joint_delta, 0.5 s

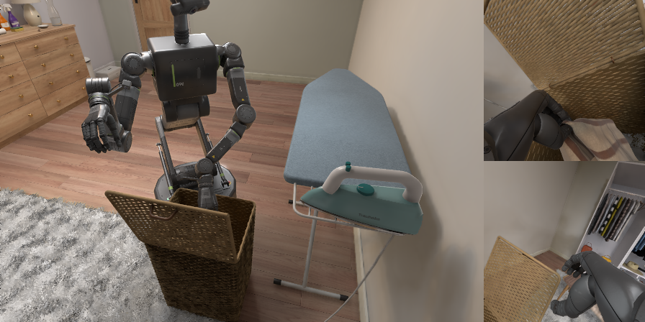R joints 38 23 17 128 23 -95 25, 521 -341 936, 49 16 -86, 83 -39 41, 60, tips 15 9 124, 21 84 126, 4 84 125, -12 85 122, -27 87 109. L joints 61 -2 -92 55 5 -47 82, 573 -91 532, 18 -7 -98, -96 21 -19, 0, tips 18 -38 121, 21 -50 125, 4 -42 122, -12 -47 121, -28 -86 110. Torso joints 160. Camera 1347 -260 1400, -74 32 -59, 40 92 0

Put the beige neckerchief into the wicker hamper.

R500500499500500501500501t500500500i500500500m500500500r500500500l500499500 L486412388287511631579500t502472485i498522488m501505497l500499500
